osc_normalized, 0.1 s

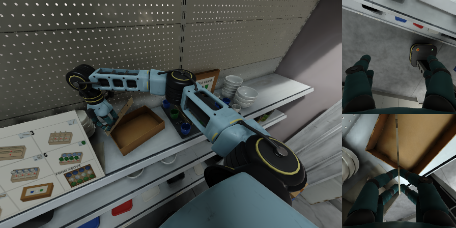R 548 -73 155, -1 2 -100, -82 -58 0, 0, tips 19 -7 131, 19 7 131, -19 8 130, -19 -6 131. L 342 441 124, 0 0 -100, 0 -100 0, 112, tips 19 66 131, 19 -66 131, -19 -66 131, -19 66 131. Base. Head -42 43. Camera 115 -53 541, 54 -49 -69, -67 -74 0

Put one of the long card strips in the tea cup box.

[0.049, -0.022, 0.000, 0.018, 0.008, -0.164, 1.00, 0.000, 0.000, 0.000, 0.000, 0.000, 0.000, 0.000, 0.000, 0.000, 0.000, 0.000, 0.000, 0.000, 0.000, 0.000, 0.000, 0.000, 0.000, -1.00, 0.000, 0.000, 0.000, 0.000, 0.000, 0.000, 0.000, 0.000, 0.000, 0.000, 0.000, 0.000, 0.000, 0.000, 0.000, 0.000, 0.000]
